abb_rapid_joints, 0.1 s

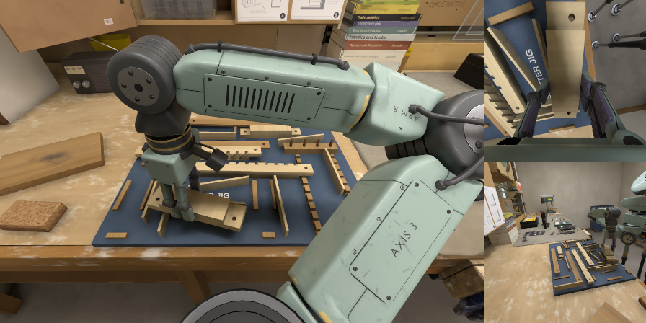R joints 55 113 -56 133 130 -96 13, 482 106 92, 0 0 -100, -96 27 0, 49. Torso joints 598. Base. Head 0 44. Camera 238 0 431, 72 0 -69, 0 -100 0
MoveAbsJ [54.8,113.2,-56.1,132.6,129.6,-96.5,13.0], vmax, fine, tool0;
g_MoveTo 49.3;
Set_torso [597.6];
Set_base [0.0,0.0,0.0];
Set_head [0.1,43.9];

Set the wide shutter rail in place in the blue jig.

MoveAbsJ [50.1,113.9,-58.3,130.1,127.8,-96.2,24.8], vmax, fine, tool0;
g_MoveTo 36.6;
